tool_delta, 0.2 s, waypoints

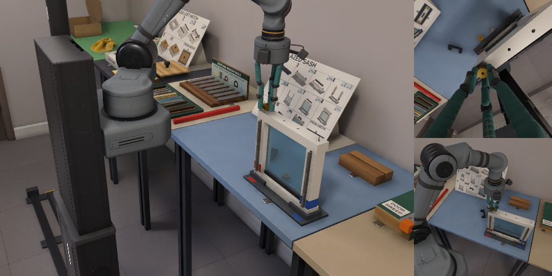R 188 506 1217, 0 100 0, 53 0 -85, 26. Base. Camera 769, 1 45 89, 100 -1 0

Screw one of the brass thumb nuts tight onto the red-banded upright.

R500500499500500579496 B500501500
